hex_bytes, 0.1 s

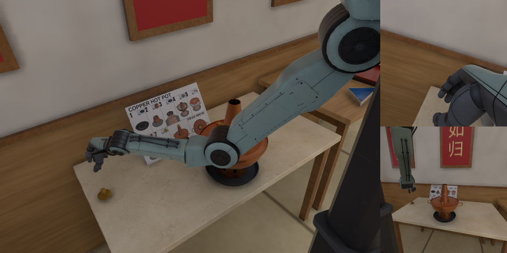R -423 717 795, -42 91 0, -45 -21 87, 34, tips 20 30 149, 31 83 150, 8 83 150, -13 48 80. Base. Camera 911, -3 57 82, 100 6 0

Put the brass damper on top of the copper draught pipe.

7F17F782A800800800B51800800800800800800800800800800800800800800800
